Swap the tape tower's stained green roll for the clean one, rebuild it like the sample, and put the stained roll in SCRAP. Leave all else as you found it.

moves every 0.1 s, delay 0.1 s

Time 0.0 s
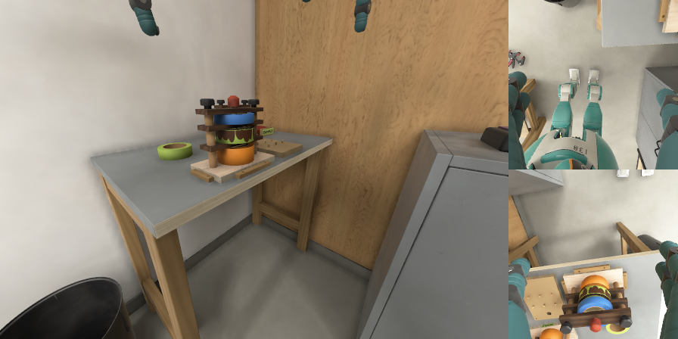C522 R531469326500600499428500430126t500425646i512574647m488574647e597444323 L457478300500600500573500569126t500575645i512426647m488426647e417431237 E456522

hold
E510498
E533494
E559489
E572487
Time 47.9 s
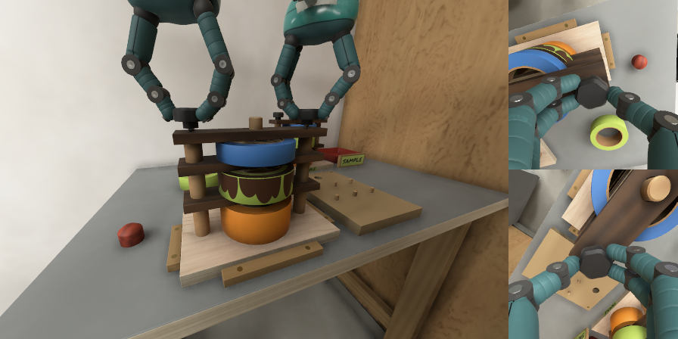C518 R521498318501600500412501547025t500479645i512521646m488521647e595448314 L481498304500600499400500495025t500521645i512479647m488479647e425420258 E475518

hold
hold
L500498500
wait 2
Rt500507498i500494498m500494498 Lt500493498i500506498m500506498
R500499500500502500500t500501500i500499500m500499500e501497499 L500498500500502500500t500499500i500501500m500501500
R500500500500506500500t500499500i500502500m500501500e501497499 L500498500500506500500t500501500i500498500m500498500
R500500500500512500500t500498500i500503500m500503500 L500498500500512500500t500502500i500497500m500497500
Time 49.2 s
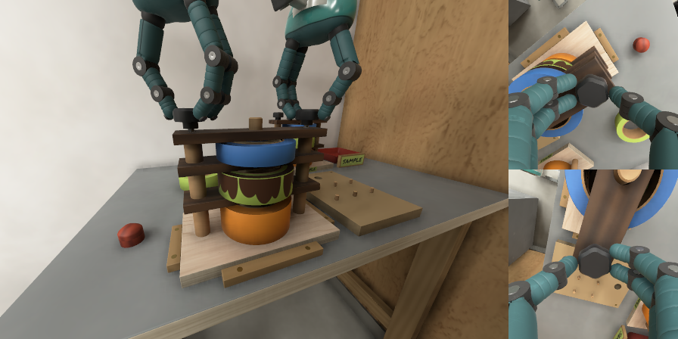C518 R521498318501600500441501581034t500475646i512525647m488525647e595446313 L481498304500600499408500540034t500526646i512475647m488474647e423424259 E475518

R500500500500558500500e500495498 L501501501500558500500
R500500500500558500500 L501501500500558500500
R499500500501558501500 L501500500500558500500
R499500500501558500500 L500501500500558500500e496510503
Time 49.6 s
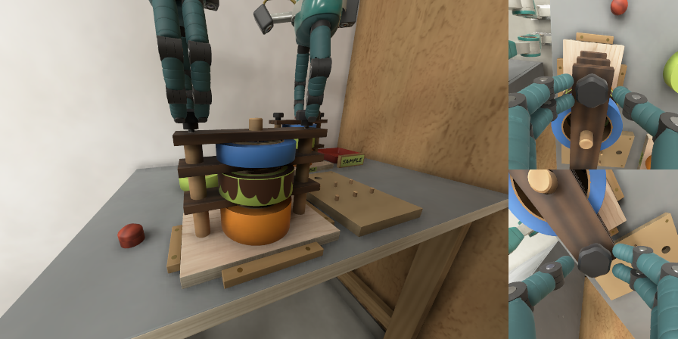C518 R521498318501600499524501597039t500472646i512527647m488527647e595444313 L482498304500600499472501596039t500529646i512472647m488473647e421430262 E475518

R499499501500557500500e499493498 L500500500500557500500
R499500501500558500500 L501500499500558500500
R500500500500558500500 L501500499500558500500
R500500500500557500500 L501500500499557500500
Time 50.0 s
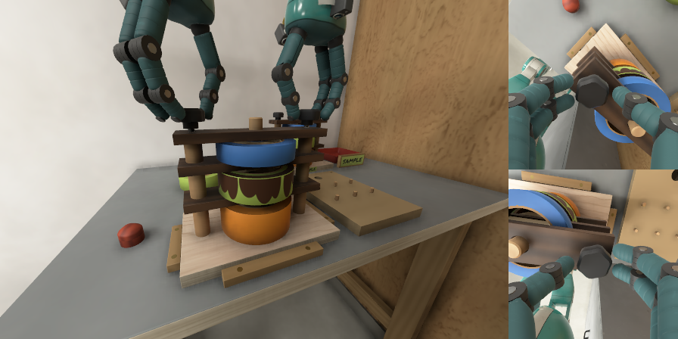C518 R521498318501600499590500543039t500472646i512527647m488527647e595442312 L482498304500600500556501583039t500529646i512472647m488473647e419435263 E475518

R500500501501558500500e500494498 L500500500499558500500
R500500501501558500500 L500500499500558500500
R500499500500558500500 L500500499500558499500
R500500500500558500500 L500501499499558500500
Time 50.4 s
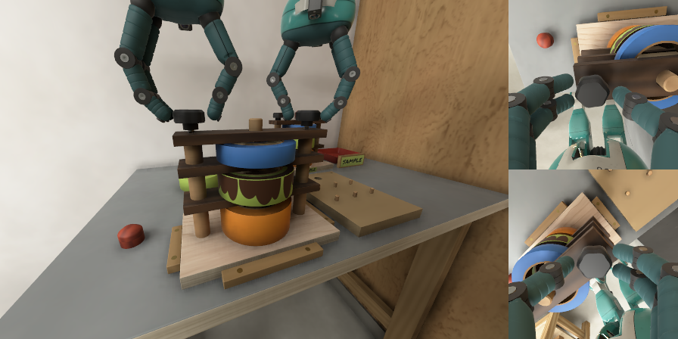C518 R521499318501600500586499449039t500472646i512527647m488527647e595441311 L482498304499600499600501499039t500529646i512472647m488473647e418442265 E475518

R500500501500558500500e501494497 L500500500500558500500e499505501
R501500500500557500500 L500500500500557499500
R501499500500558500500 L499500500500558500500
R501500500500558500500 L499500500500558500500
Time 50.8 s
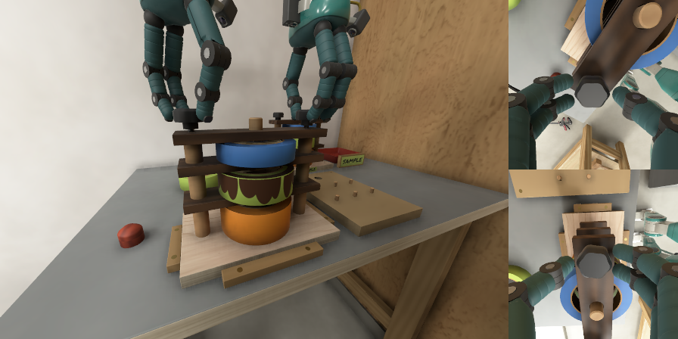C518 R521498319501600499526499404039t500472646i512527647m488527647e595439311 L482498304500600499571500430039t500529646i512472647m488473647e418444266 E475518

R501500500501558500500e499495498 L500500499499558500500
R500500500501558500500 L500500500499558500500
R500500500500558500500 L499500500499558500500
R500500499500554500500 L499501500500554499500
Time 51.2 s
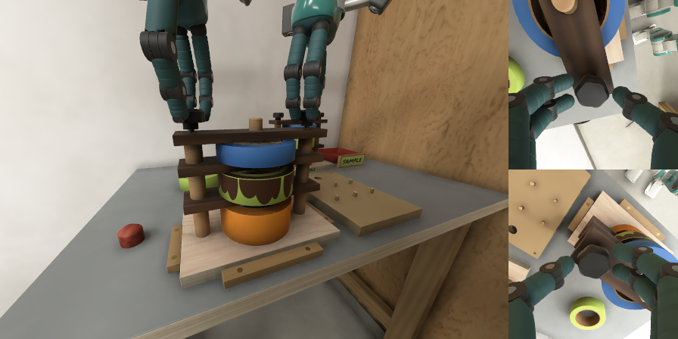C518 R521498319501600500442500418039t500472646i512527647m488527647e595437310 L482498304499600499492499400039t500529646i512472647m488473647e418448267 E475518

R500500500500534500500e500495498 L500500501500534500500
L500500500500512500500
R500500500500502500500
hold
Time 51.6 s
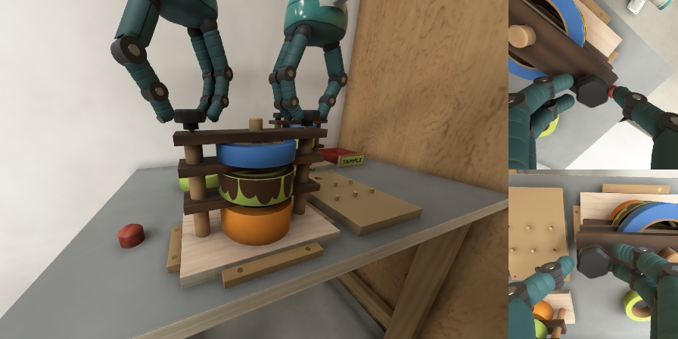C518 R521498319501600500409501458039t500472646i512527647m488527647e595436310 L482498304500600499443499418039t500529646i512472647m488473647e418451267 E475518

R500500500
hold
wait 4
R500500500500499500500t500509500i500492500m500491500 L500501500500499500500t500491500i500510500m500509500
R500500500500497500500t500512500i500488500m500487500 L500501500500497500500t500487500i500513500m500513500
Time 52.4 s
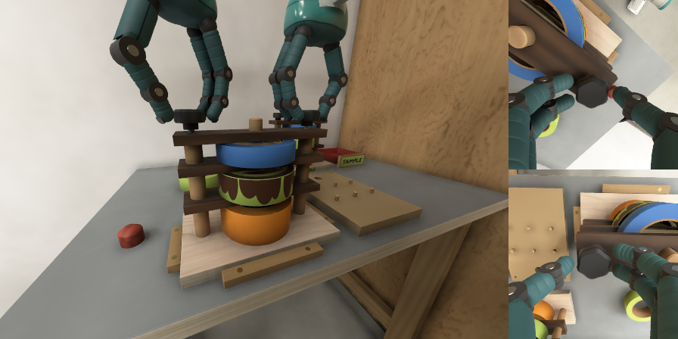C518 R521498318501600499409501458038t500472646i512527647m488527647e595436310 L482498304500600499443499418039t500528646i512472647m488473647e417451267 E475518

R500500500500496500500t500512500i500488500m500487500 L500500500500496500500t500487500i500514500m500513500
R500500500500492501500t500502499i500501500m500499499 L500500500500492500500t500497498i500503498m500502498
R500500500500473500500t500507496i500498498m500496497 L500500500500473500500t500491495i500506496m500506496
R499500500500453500500t500513494i500493496m500492495 L501500500500452500500t500485493i500510495m500510495e500491498
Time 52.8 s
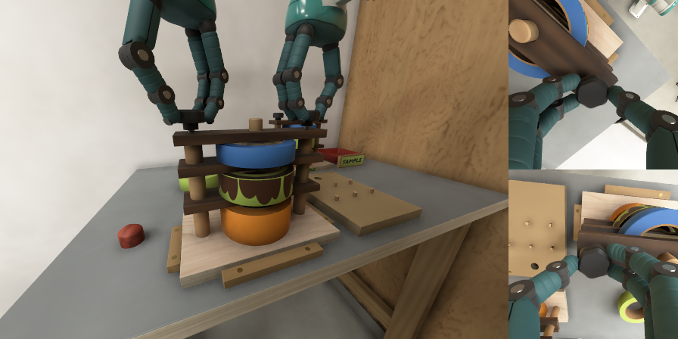C518 R521498319500600500415500447027t500477647i512522647m488521648e595436309 L482498304500600499454499411027t500523646i512479648m488479647e417451267 E475518

R499500500500443500500i500491497m500490496 L501499500500443500500i500511496m500511496
R499499500500442500500t500511496i500494498m500493498 L501498500501442501500t500490497i500507498m500507498
R499499499500442500500e499502501 L500499500501442501500
R499499499500441500500 L500499500501442500500
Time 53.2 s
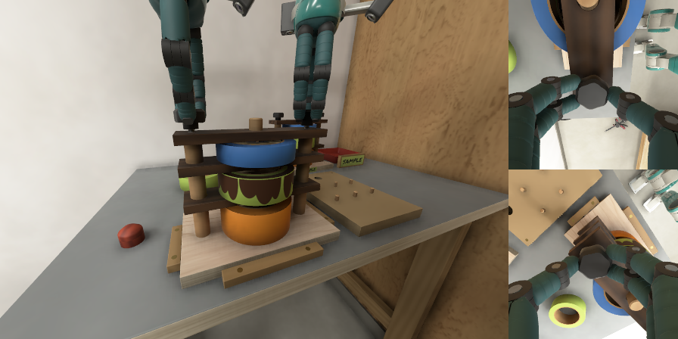C518 R521498319501600500483500401026t500478645i512521646m488520646e595438310 L482498304499600499536500407025t500522645i512479647m488479646e418447266 E475518

R500499499500441500500t500512496i500493498m500492498 L500498500501442500500e501488497
R500499499500442500500t500514495i500491497m500490497 L500499500500441500500
R500499499500442500500 L500499501500441500500
R500499499500442499500t500510497i500494498m500493498e498503502 L500499501500442500500
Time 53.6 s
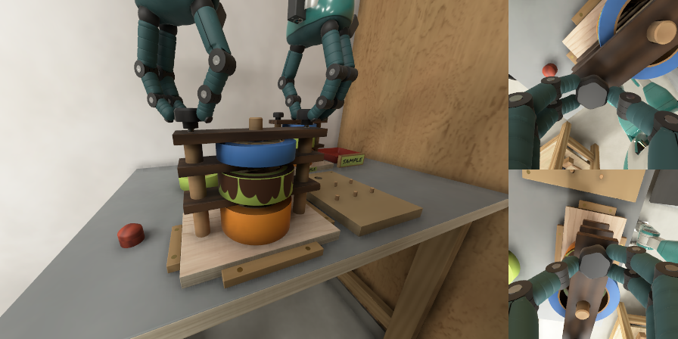C518 R521498319500600500566500425025t500478645i512521646m488520647e595440311 L482498304500600499595500469026t500522645i512479647m488479646e418443265 E475518

R500499499500442499500t500511496i500493498m500493497 L500499500501442501500
R500499499499442500500t500513496i500492498m500491497 L500499500501442501500
R500499499499442500500t500510497i500494498m500493498e500503501 L499499500500442500500
R500499499500441500500 L499499500500442500500
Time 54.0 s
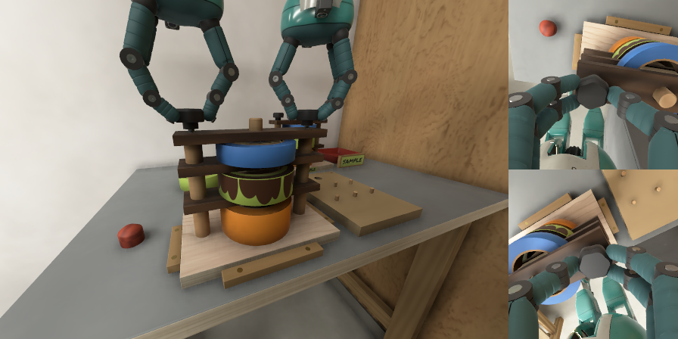C518 R520498318500600499599500514025t500478645i512521646m488520646e595442312 L482498304500600499578501563026t500522645i512479647m488479646e419438264 E475518

R501499499500442500500 L499499500500442500500e502486495
R501499499500442500500 L499499500500442500500t500488496i500508498m500508498
R501499500500442500500 L499499500500442501500t500489496m500507498
R501500500500441500500e500503502 L499499500500441501500t500488495i500509497m500508497
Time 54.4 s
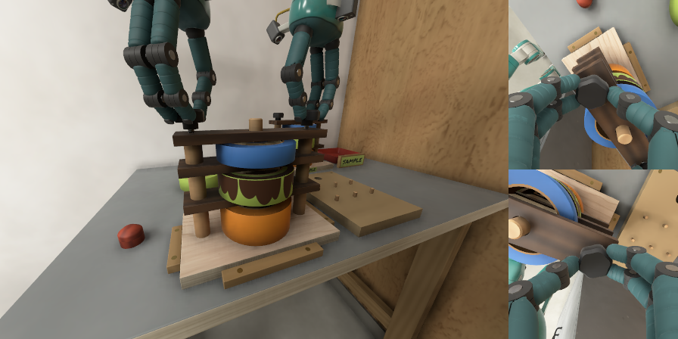C518 R521498318500600499561500579026t500478645i512521646m488520647e595444312 L482498304500600499513501599025t500522645i512479647m488479646e420434263 E475518

R501499500500442500500 L499498499500441501500t500486495i500510496m500510497
R501499500500442500500t500511496i500493498m500492497 L500498499501442500500i500511496
R500500500500442500500m500493497e500502501 L500498499501442500500t500486495m500511497
R500499500500442500500t500512496i500492498m500492497 L499498499500442500500
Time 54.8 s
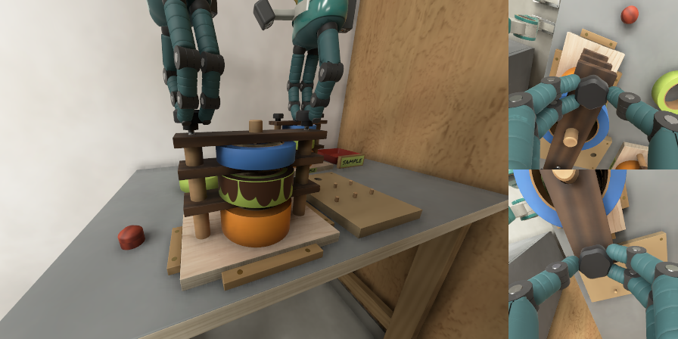C518 R521499318500600499477501597025t500478645i512521646m488520646e595446313 L482498304500600500431500572025t500522645i512479647m488479646e422429261 E475518

R501497500500442500500t500513495i500491497m500490497 L500498499500442500500e509484494
R501497501500446500500t500514495i500490497 L500497499500446500500
R501499500500467500500 L500498499500467500500
R500499500500488500500 L500499500500489500500
